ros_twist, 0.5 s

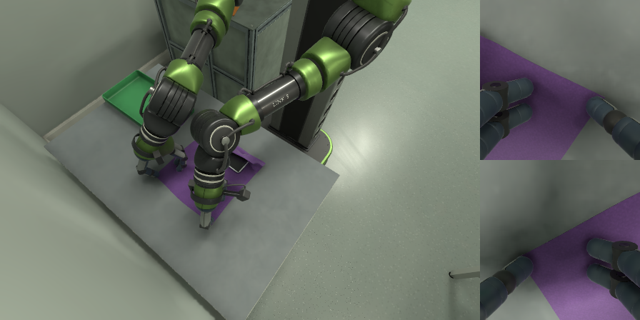R 606 -60 17, 0 0 -100, -90 43 0, 44, tips 0 -31 145, 12 30 146, -12 29 146. L 608 111 17, -1 0 -100, 91 41 -1, 43, tips 0 30 145, 12 -30 146, -12 -30 146. Base. Camera 730 287 619, -39 -30 -87, -62 78 0

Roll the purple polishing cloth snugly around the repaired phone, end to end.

right_twist: {linear: {x: -0.010, y: 0.004, z: -0.005}, angular: {x: 0.01, y: 0.02, z: 0.02}}
right_gripper: {position: 0.041}
right_thumb: {thumb_x: 0.000, thumb_y: -0.001, thumb_z: 0.000}
right_index: {index_x: 0.000, index_y: 0.001, index_z: 0.002}
right_middle: {middle_x: 0.000, middle_y: -0.015, middle_z: 0.000}
left_twist: {linear: {x: -0.010, y: -0.005, z: -0.001}, angular: {x: 0.00, y: 0.00, z: 0.00}}
left_gripper: {position: 0.026}
left_thumb: {thumb_x: 0.000, thumb_y: 0.001, thumb_z: -0.001}
left_index: {index_x: 0.000, index_y: 0.011, index_z: 0.000}
left_middle: {middle_x: 0.000, middle_y: 0.012, middle_z: 0.000}
cmd_vel: {linear: {x: 0.000, y: 0.000}, angular: {z: 0.000}}
